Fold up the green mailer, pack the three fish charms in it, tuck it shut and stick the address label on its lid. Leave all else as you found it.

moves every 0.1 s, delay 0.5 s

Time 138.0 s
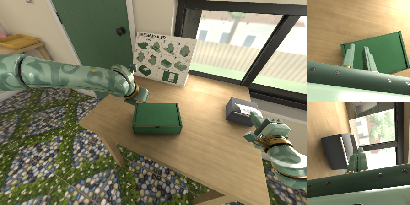C546 R599596326514514598502401514000e635564219 L487596347524582552591499458020e407531297 E500546

R439499502500491500500e468539522
R440499501500492500500e466534524
R440500501500492500500
R440500502500492500500
R440500502500492500500
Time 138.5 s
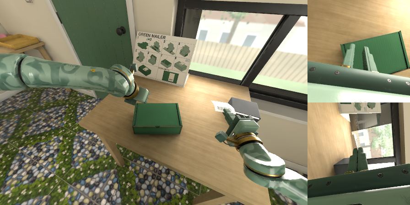C546 R569593327503514599501401514000e625585226 L487596347524582551591500458020e407531297 E500546

R440500502500492500500
R442501501500492500500e461515521
R447508501500493500500e467510517
R456516501500494500500
R474513500
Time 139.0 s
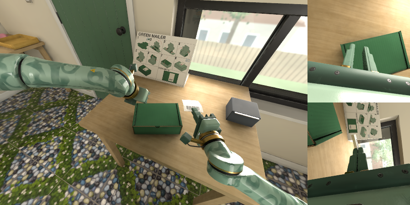C546 R536592328489514598499401514000e605604237 L487596347524582551591500458020e407531297 E500546

hold
R500501499
hold
R500500500
hold
